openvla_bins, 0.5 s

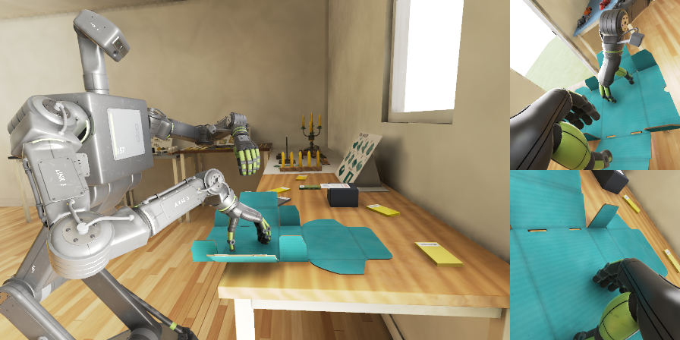R -23 208 762, 6 98 18, 87 -14 48, 78, tips 15 1 124, 21 93 126, 4 93 125, -12 94 122, -27 94 108. L -41 6 944, 9 100 4, -27 -1 96, 46, tips 15 -16 125, 21 -77 125, 4 -78 125, -12 -78 122, -27 -80 109. Base. Camera 360, -4 -98 -18

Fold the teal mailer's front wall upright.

139 125 130 128 128 128 217 128 128 128 128 128 128 128 128 128 128 128 128 128 128 128 103 174 78 123 94 121 124 128 128 128 128 128 128 128 128 128 128 128 128 128 128 128 128 128 128
